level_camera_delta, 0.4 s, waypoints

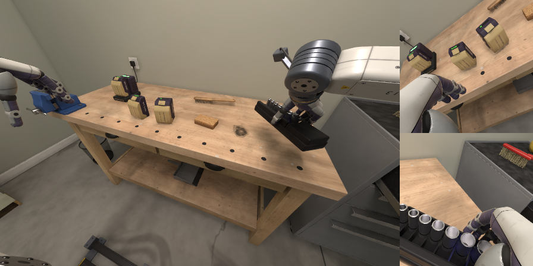R 286 237 378, -9 94 33, 96 0 28, 69, tips 15 6 125, 21 89 126, 4 89 125, -13 88 122, -28 95 107. L -387 160 301, 0 100 0, -20 0 -98, 96, tips 15 12 123, 21 -106 124, 4 -106 125, -13 -107 122, -28 -104 102. Base. Head 12 38. Camera 475, 0 62 79, 100 0 0

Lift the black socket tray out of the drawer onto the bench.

R502498498500500500485t499545490i500475498m500486498r501495500l500497501 L502498498500500501500 B502511512
